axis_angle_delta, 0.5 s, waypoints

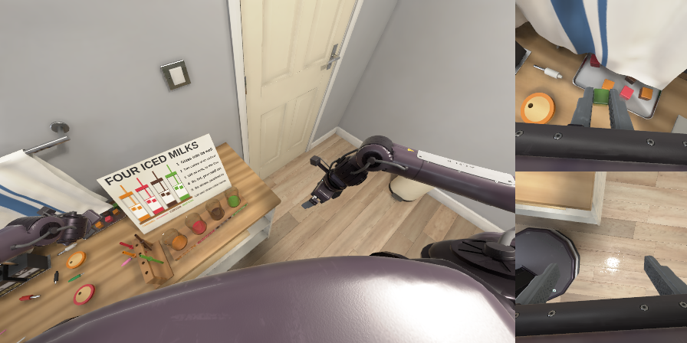R 387 -275 166, 20 16 -97, 64 -77 0, 110. L 445 588 96, 38 50 -78, 76 -65 -5, 19. Base. Camera 125 -12 748, 57 -10 -82, -18 -98 0

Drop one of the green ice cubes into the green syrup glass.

right position: 0.0 0.0 0.0
left position: -2.9 -17.7 8.5; rotation: -0.11 0.47 -0.87 27.7; gripper: 1.6
base: 0.0 0.0 0.0
